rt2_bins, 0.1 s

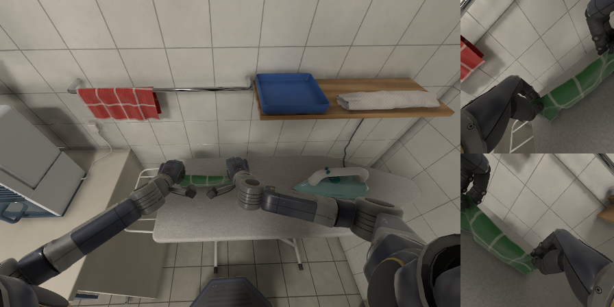R 510 -35 979, 33 5 -94, 93 14 33, 0, tips 14 42 123, 23 51 126, 3 49 125, -12 52 120, -27 48 109. L 509 157 979, 30 -4 -95, -94 14 -30, 0, tips 17 -44 123, 19 -56 126, 5 -50 124, -12 -44 120, -27 -53 109. Base. Camera 110 -5 1584, 64 -4 -77, -7 -100 0

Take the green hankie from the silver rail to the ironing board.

0 123 128 124 128 128 128 254 128 128 128 128 128 128 128 128 128 128 128 128 128 128 128 123 128 124 127 127 128 255 128 128 128 128 128 128 128 128 128 128 128 128 128 128 128 128 128 128
